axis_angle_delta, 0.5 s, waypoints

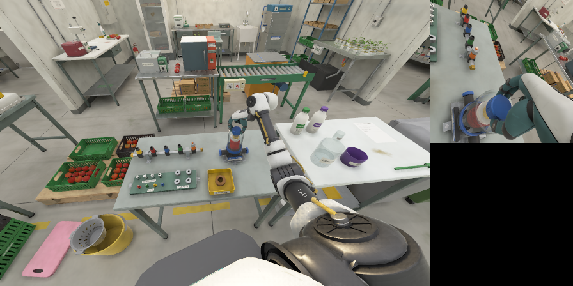R 558 -359 181, 0 1 -100, 83 56 0, 40, tips 14 20 124, 24 75 125, 6 76 125, -10 40 64, -22 40 57. Base. Head -22 46. Camera 67 -35 685, 64 -26 -72, -38 -93 0

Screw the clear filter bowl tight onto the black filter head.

position: 0.0 0.0 0.0; rotation: 0.00 0.01 -1.00 51.9; gripper: 2.4; thumb: 0.5 4.3 -1.8; index: -0.3 -2.5 -0.7; middle: -0.1 -2.5 -1.0; ring: 0.0 0.0 -0.5; little: 0.1 0.1 -0.4
base: 0.0 0.0 0.0
